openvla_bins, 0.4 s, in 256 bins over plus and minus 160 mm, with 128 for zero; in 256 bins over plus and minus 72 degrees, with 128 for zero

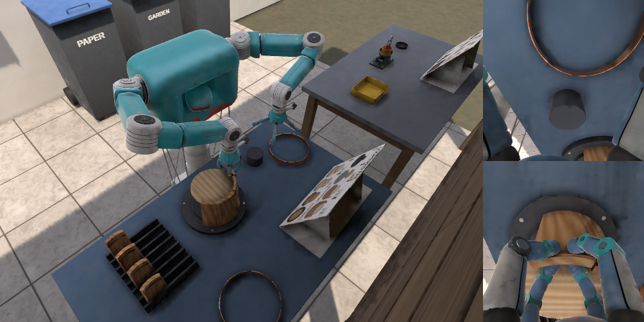R -45 36 1172, -1 66 75, -1 75 -66, 14, tips 0 -14 120, 15 0 121, 0 14 121, -14 0 120. L 158 -137 1358, 0 65 76, 98 17 -14, 126, tips 0 105 99, 104 0 100, 0 -104 100, -104 0 100. Base. Camera 1067, 1 -65 -76

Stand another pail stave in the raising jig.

125 131 126 130 130 126 0 128 128 128 128 128 128 128 128 128 128 128 128 128 128 128 128 128 128 255 128 128 128 128 128 128 128 128 128 128 128 128 128 128 128
